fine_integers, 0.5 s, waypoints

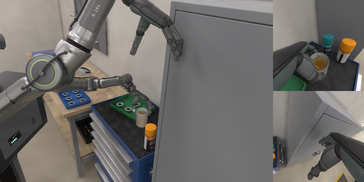R 710 13 695, 0 0 -100, 100 0 0, 114, tips 18 -13 147, 25 124 148, 5 125 149, -15 125 145, -33 123 122. L 626 454 141, 9 -49 -87, -98 -18 0, 69, tips 18 -15 148, 25 -101 149, 4 -101 149, -15 -95 145, -32 -97 130. Camera 756 -586 883, -14 86 -48, 98 18 3
71031,1264,69459,22215,22212,-48,11420,1774,-1266,14698,2510,12408,14843,469,12464,14913,-1493,12508,14473,-3343,12295,12239,62557,45385,14086,21131,-17656,5647,6868,1767,-1451,14778,2476,-10108,14900,444,-10092,14893,-1462,-9498,14463,-3243,-9737,12973

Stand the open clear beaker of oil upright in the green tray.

71020,1267,69450,22214,22216,-25,11420,1774,-1263,14699,2510,12407,14843,469,12463,14914,-1494,12507,14473,-3343,12294,12239,62603,45451,15435,21105,-17655,5654,5368,1908,-3608,14480,2506,-8749,14794,482,-9221,14788,-1466,-9559,14461,-3256,-9754,12976
